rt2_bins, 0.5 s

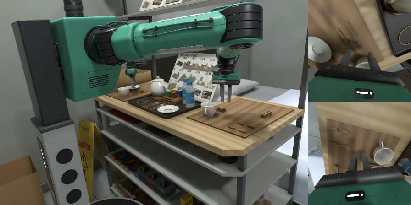R 518 -386 112, 0 0 -100, -36 93 0, 16. L 515 352 79, 0 0 -100, -69 -73 0, 52. Base. Camera -306 -942 427, 58 76 -30, 78 -63 -8

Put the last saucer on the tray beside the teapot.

0 128 128 128 128 128 128 218 167 203 122 128 129 157 134 128 128 128
